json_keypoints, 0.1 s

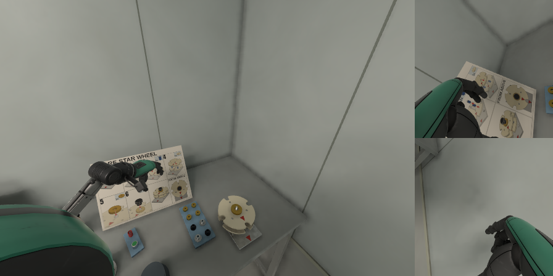R 212 -566 1134, 17 -33 -93, 98 15 13, 64, tips 15 -7 124, 15 101 125, 6 44 74, -10 41 66, -21 39 60. L 377 461 1076, 26 16 -95, -96 -3 -27, 70, tips 15 -4 125, 24 -89 126, 6 -89 126, -10 -41 66, -22 -39 59. Base. Head 28 25. Camera 87 43 1489, 80 42 -43, 47 -88 -1
{"right": {"points": [190.7, -526.7, 1245.0, 170.2, -572.9, 1128.2, 253.0, -559.9, 1139.2], "thumb": [15.4, -7.1, 124.4], "index": [14.8, 100.9, 125.2], "middle": [6.2, 43.8, 74.1], "ring": [-9.7, 40.6, 65.7], "little": [-21.2, 38.9, 59.6]}, "left": {"points": [345.2, 441.5, 1189.7, 333.8, 459.0, 1063.3, 420.0, 462.1, 1087.8], "thumb": [14.7, -4.4, 124.6], "index": [24.1, -89.2, 125.7], "middle": [6.0, -89.0, 125.5], "ring": [-9.9, -40.5, 66.0], "little": [-21.7, -39.0, 59.1]}, "base": [0.0, 0.0, 0.000], "head": [0.488, 0.436]}

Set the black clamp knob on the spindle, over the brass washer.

{"right": {"points": [190.7, -526.6, 1245.0, 170.2, -572.9, 1128.3, 252.9, -560.0, 1139.2], "thumb": [15.4, -7.9, 124.2], "index": [14.8, 101.3, 125.0], "middle": [6.2, 43.8, 74.2], "ring": [-9.8, 40.6, 64.9], "little": [-20.9, 38.8, 59.7]}, "left": {"points": [309.9, 493.8, 1195.6, 294.4, 511.2, 1069.6, 380.3, 523.9, 1092.9], "thumb": [14.8, -4.4, 124.6], "index": [24.0, -89.4, 125.7], "middle": [5.9, -88.8, 125.5], "ring": [-9.9, -40.5, 66.2], "little": [-21.5, -39.0, 59.1]}, "base": [-0.1, 0.1, 0.000]}
